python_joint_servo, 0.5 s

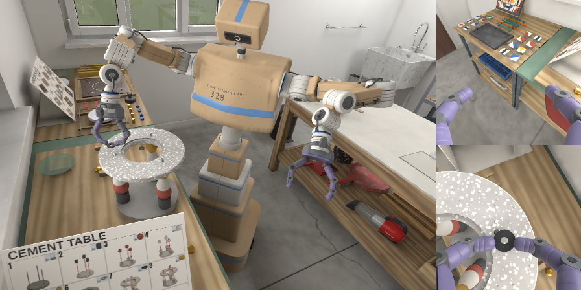R joints 122 26 -116 68 -68 20 -150, 571 -278 1081, 37 10 -93, 26 -97 0, 21, tips 0 -24 130, 0 14 131. L joints 135 66 -124 122 -53 -25 -131, 516 381 1103, 81 0 -58, -1 -100 0, 98, tips 0 58 146, 0 -57 146. Torso joints 498. Base. Camera 1132 276 1634, -78 -24 -59, -35 93 8
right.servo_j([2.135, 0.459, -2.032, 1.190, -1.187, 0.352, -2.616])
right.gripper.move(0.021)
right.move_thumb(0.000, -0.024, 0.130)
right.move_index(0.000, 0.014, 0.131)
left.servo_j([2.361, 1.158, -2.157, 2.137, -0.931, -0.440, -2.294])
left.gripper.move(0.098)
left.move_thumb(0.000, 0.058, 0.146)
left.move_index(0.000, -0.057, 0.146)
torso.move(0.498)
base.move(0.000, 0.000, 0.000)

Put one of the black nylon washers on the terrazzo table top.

right.servo_j([2.085, 0.435, -2.024, 1.194, -1.152, 0.312, -2.581])
right.gripper.move(0.007)
right.move_thumb(0.000, -0.021, 0.129)
right.move_index(0.000, 0.010, 0.129)
base.move(0.000, 0.000, 0.001)
